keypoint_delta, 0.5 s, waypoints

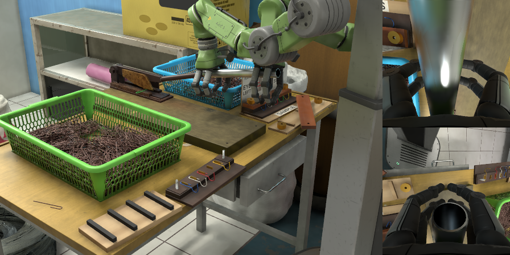R 207 493 1296, -11 93 -36, -63 -34 -70, 4, tips 18 -10 147, 18 10 147, -18 10 147, -18 -10 147. L 69 530 1436, 14 99 -7, -63 3 -78, 42, tips 18 29 131, 18 -29 131, -18 -29 131, -18 29 131. Base. Camera 621, 0 41 91, 100 1 0

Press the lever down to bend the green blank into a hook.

R500512498500500500500500500i500500500m500500500r500500500 L499510500518500519486500481t500486500i500512500m500512500r500488500 B500500500
